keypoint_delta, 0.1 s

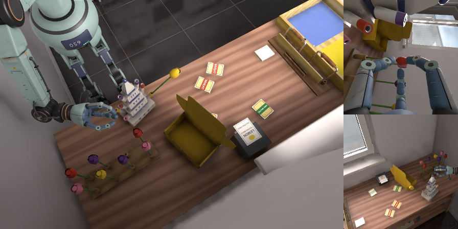R -248 788 291, 99 9 -10, 3 -89 -46, 28, tips 0 -22 146, 19 11 147, -18 11 146. Base. Camera 1007, -3 93 36, 100 3 0

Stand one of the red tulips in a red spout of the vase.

R506547465502485509500494511t500500500i500500500m500500499
